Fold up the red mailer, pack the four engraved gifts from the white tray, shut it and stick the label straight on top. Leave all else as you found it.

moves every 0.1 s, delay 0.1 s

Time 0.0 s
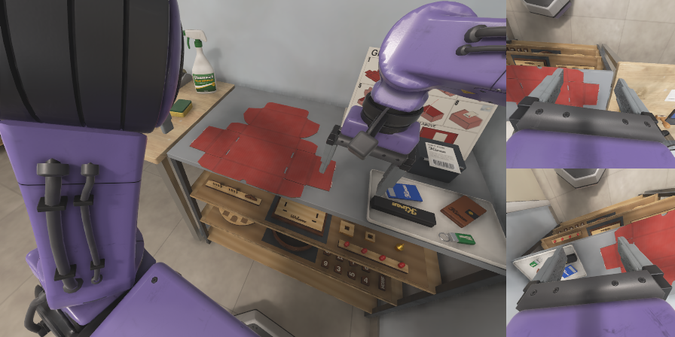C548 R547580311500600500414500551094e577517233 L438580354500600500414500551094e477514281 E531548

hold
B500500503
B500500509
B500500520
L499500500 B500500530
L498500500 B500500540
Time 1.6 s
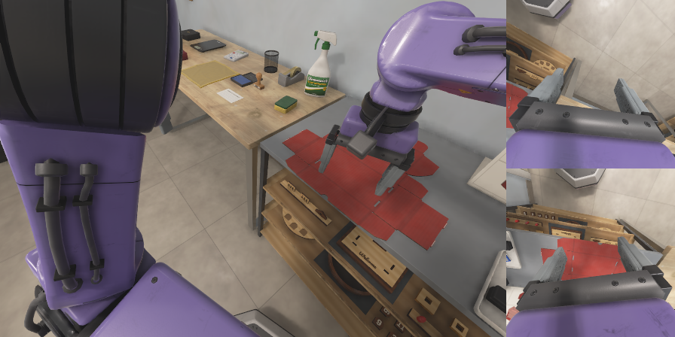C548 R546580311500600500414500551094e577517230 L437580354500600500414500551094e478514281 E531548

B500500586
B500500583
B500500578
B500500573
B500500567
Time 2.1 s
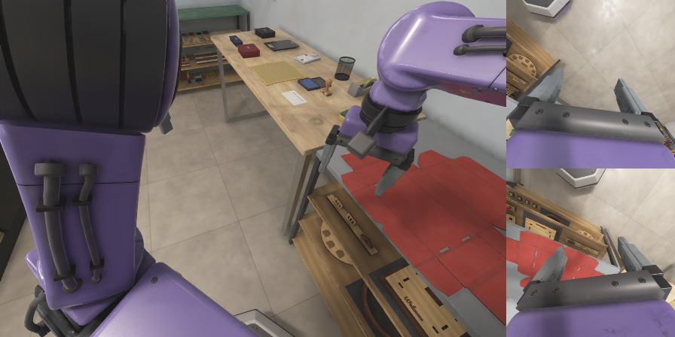C548 R546580311500600500414500551094e578517231 L437580354500600500414500551094e478514281 E531548

B500500559
B500500551
B500500542
L501499500 B500500533
R501500499 B500500523
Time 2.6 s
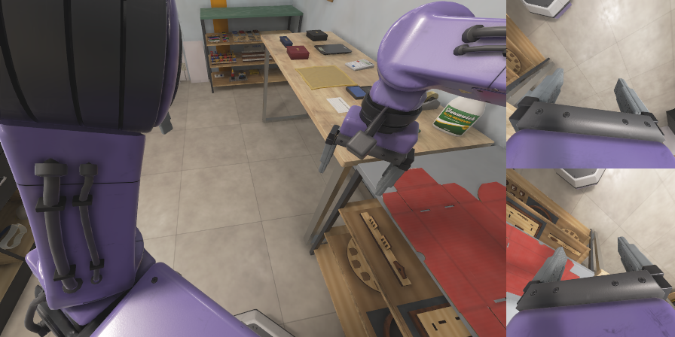C548 R546580311500600500414500551094e577517232 L437580354500600500414500551094e477514281 E531548

L502500501 B500500513
R502500499 B503500504
L502500500 B513500500
B527500499
R502501503 B541500499
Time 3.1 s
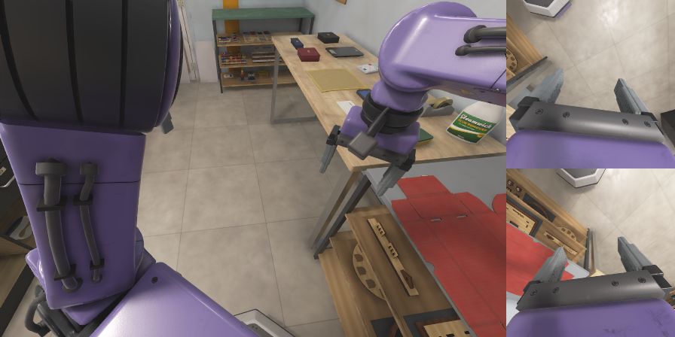C548 R547580311500600501414500551094e577517233 L438580355500600500414500551094e477514281 E531548

L503502505 B552500498
B561500499
B565500499
B566500499
B563500499
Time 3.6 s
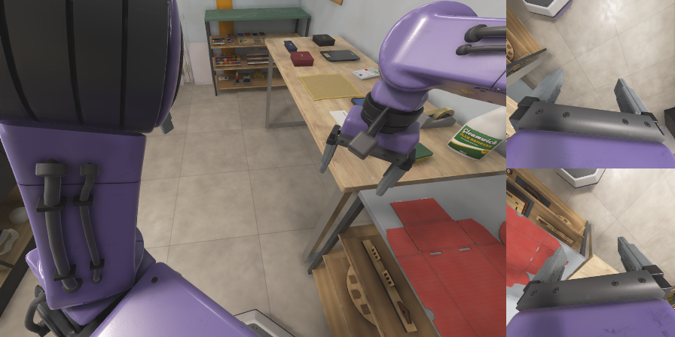C548 R547580311500600500414500551094e575517230 L438580354500600500414500551094e475514278 E531548

B557500499
B547500499
B535500499
B521500500
B507500498
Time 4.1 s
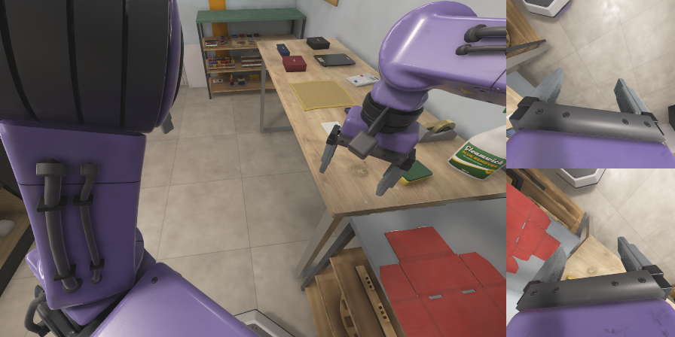C549 R546581310500600500414500551094e576517231 L438580354500600500414500551094e475514279 E531548

B500500492
B499500482
B500500470
R503501501 L503501502 B500500459
B500500450
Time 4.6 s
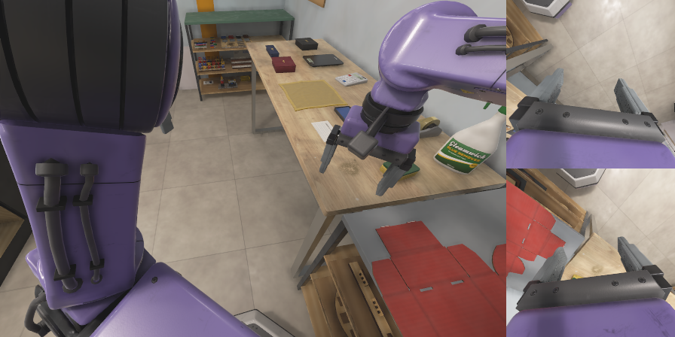C548 R547580311500600500414500551094e577517234 L438580354500600500414500551094e476514281 E531548

L502499500 B500500441
B500500433
R501500499 B500500427
B500500422
B500500418
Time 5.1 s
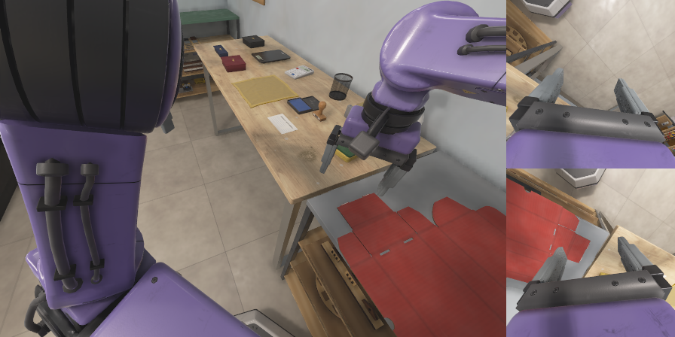C548 R547580310500600500414500551094e577517235 L438580355500600500414500551094e475514281 E531548

B500500414
L501500499 B500500413
B500500414
B500500416
L500500500 B500500419
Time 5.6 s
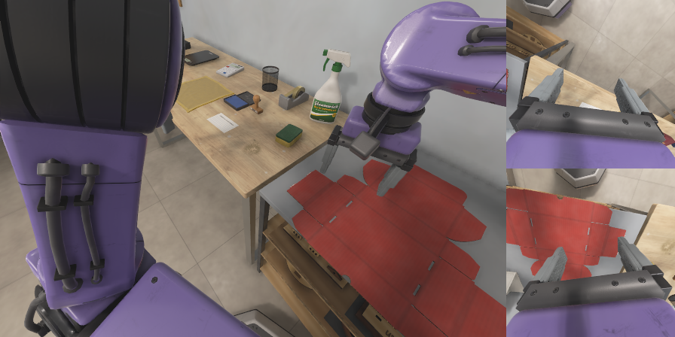C548 R547580310500600500414500551094e577517235 L438580355500600500414500551094e475514280 E531548

B500500423
B500500430
B500500437
L499500499 B500500445
B500500454
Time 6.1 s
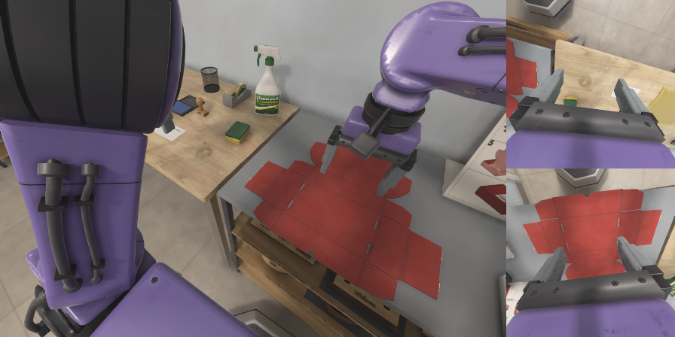C548 R547580310500600500414500551094e577517234 L438580355500600500414500551094e475514281 E531548

R499500500 L498500499 B500500464
B500500475
B500500485
R498500501 L498500500
hold
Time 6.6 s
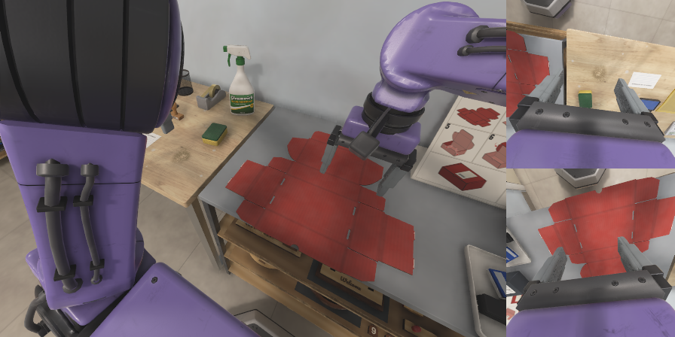C548 R547580310500600500414500551094e577517233 L438580355500600500414500551094e476514281 E531548

hold
hold
hold
hold
R500495500e500495500 L500495500e500495500
R500487500e500487500 L500487500e500487500
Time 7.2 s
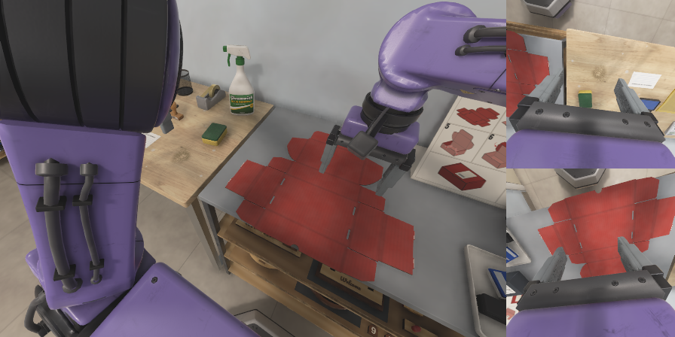C548 R547580311500600500414500551094e577517233 L438580355500600500414500551094e477514281 E531548

R500477500e500478500 L500478500e500478500
R500471499e500472500 L500471499e500472500
R500471499e500470500 L500471499e500470500
R500477500e500475500 L500476500e500475500
R500486500 L500486500
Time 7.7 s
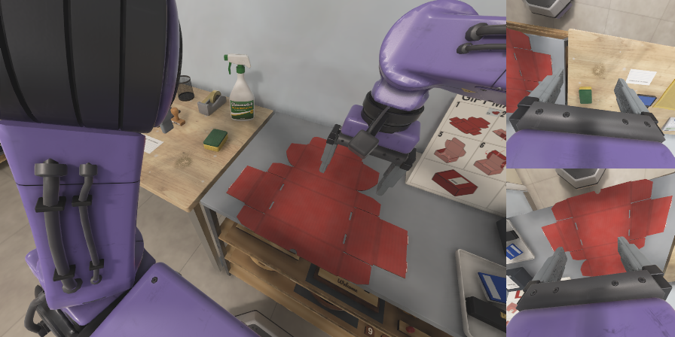C548 R547580311500600500414500551094e577518233 L438580354500600500414500551094e477515281 E531548

hold
hold
hold
hold
E488501
E462503
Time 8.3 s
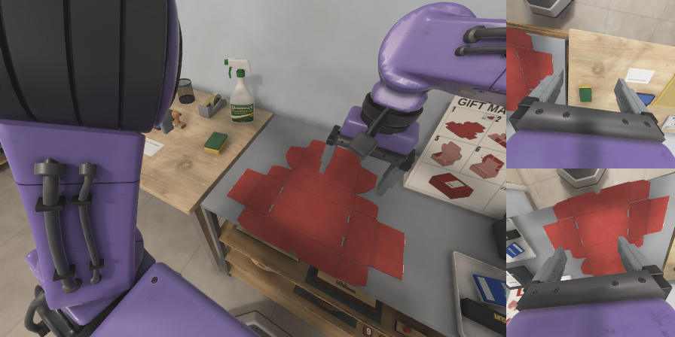C548 R547581311500600500414500551094e577517233 L438580354500600500414500551094e477514281 E531548

E427505
E395507
E376508
E374509
E392508
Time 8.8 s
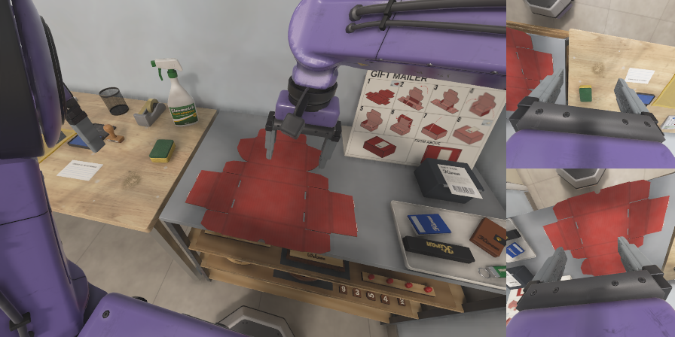C550 R515580322500600500402500518094e571517260 L398580325500600500402500518094e460513270 E510549

E425506
hold
hold
hold
hold
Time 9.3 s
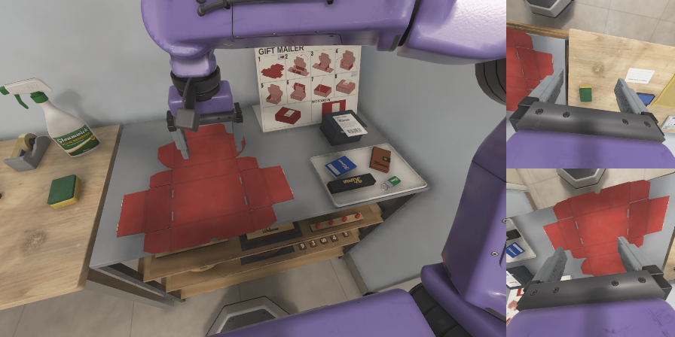C552 R479579321500600500402500479094e554516285 L369579279500600500402500479094e448513252 E488551

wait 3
L500501501
L501506503499499499500
L502514507498497498500e492500503
L503525513497495496500e485501505
L506537519496493494500e478501506
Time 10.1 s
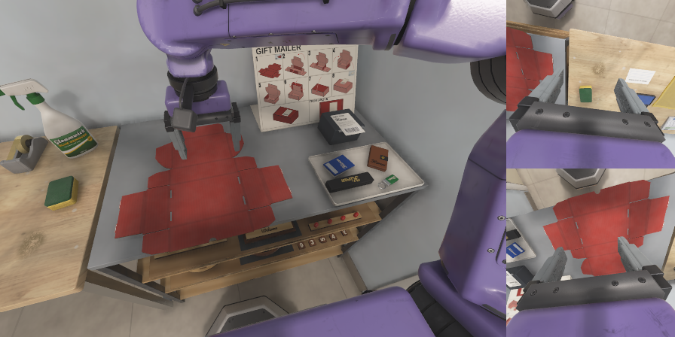C552 R478579321500600500402500479094e554516285 L369581279501600499402501478094e447513252 E488551

L510548525495492493500e472503508
L516558530494490492500e466504510
L524567535494488490500e460506511
L533573539494486489500e454509511
L544576543494485488500e450513512
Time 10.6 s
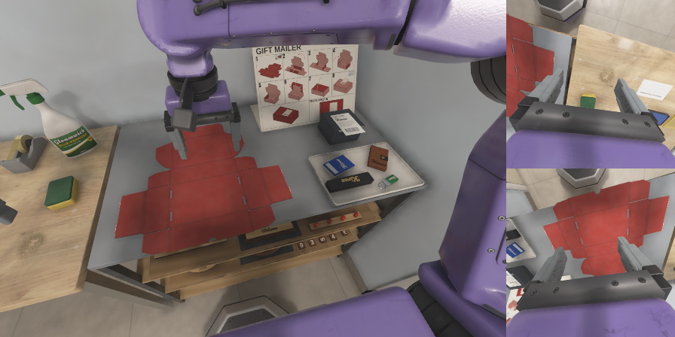C552 R478579321500600500402500479094e554516285 L373599288510599493406507467094e437514255 E488551

L556577546495483487500e446518511
L569573549496481486500e444522510
L581566551498479484500e442527509
L589553554500476482500e440531506
L594537558501473480500e440535503
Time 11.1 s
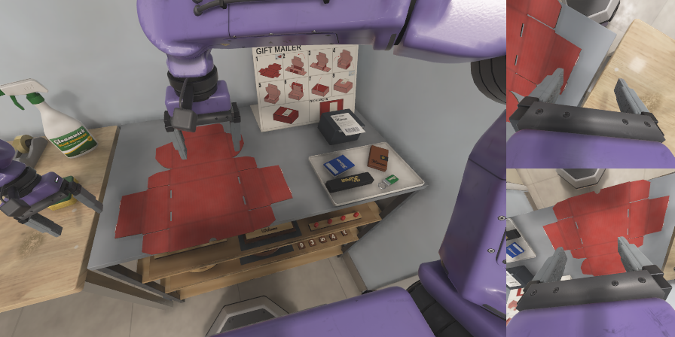C552 R478579321500600500402500479094e554516285 L394628305529595489418519446094e417521260 E488551

L595518561502470478500e440539499
L593502559501469476500e442544496
L500500500500500500500
L501501501
hold
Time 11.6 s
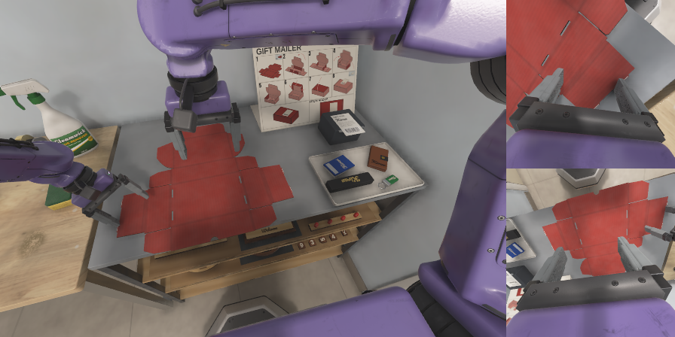C552 R478579321500600500402500479094e554516285 L414637317543590496433529432094e405528262 E488551

L499500500500500500500
hold
L500499500500500500477
L502485501
L504465503500500500475
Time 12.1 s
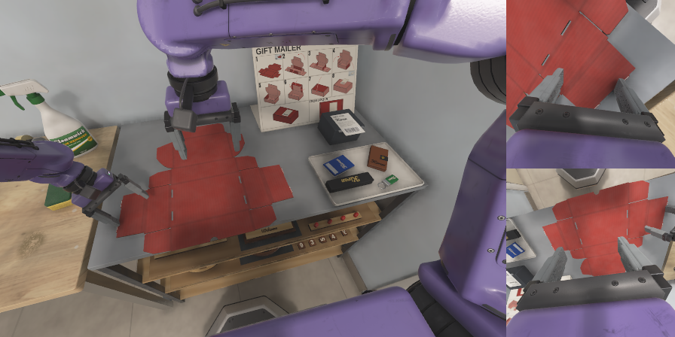C552 R478579321500600500402500479094e554516285 L413637317543590495433528431092e405528262 E488551

L510457506497495496500
L516462509493487491496
L522475514489480486500
L526486518487475483497
L529492521486473482500
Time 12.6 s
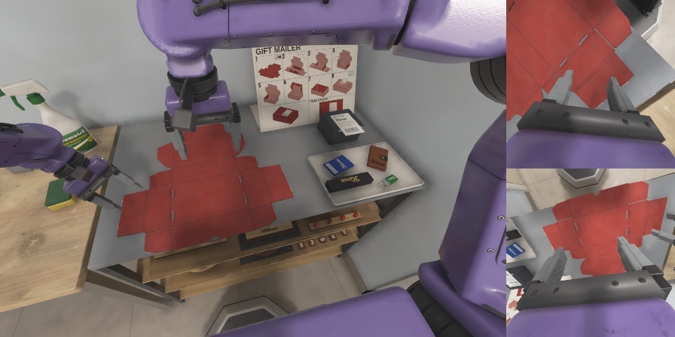C552 R478579321500600500402500479094e554516286 L417624320549587496442529424063e406524259 E488551

L531494522486472481497
L532494522486472481500
L532494523486472481496
L531494524486472481500
L530495524486472481497
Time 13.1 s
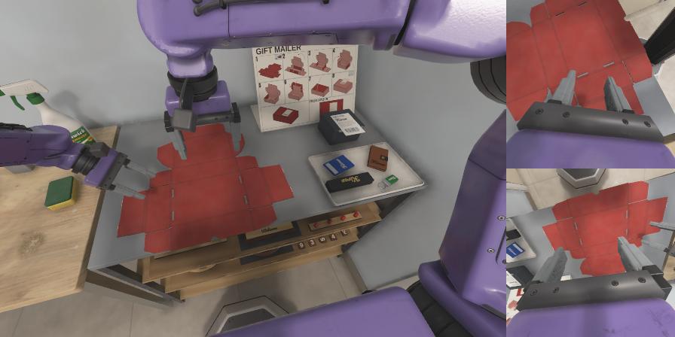C552 R478579321500600500402500479094e554516285 L429622328569572502480522404053e403529262 E488551

L530495524486472481500
L530495524486472481500
L523496519489478485500
L515497513493486490500
hold
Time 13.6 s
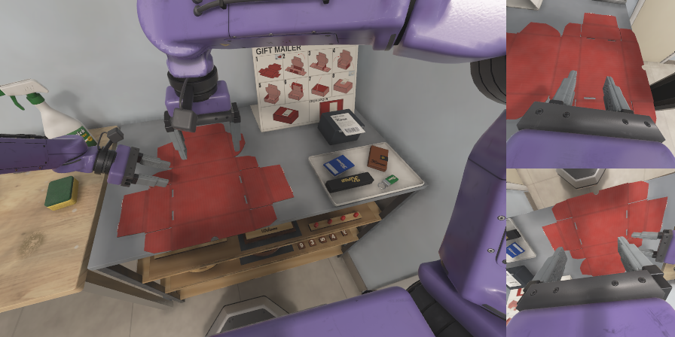C552 R478579321500600500402500479094e554516285 L440620337581556517519503402050e400534264 E488551

hold
hold
hold
L500501499
L504502497499501500500
L511506494498503498500e494507501
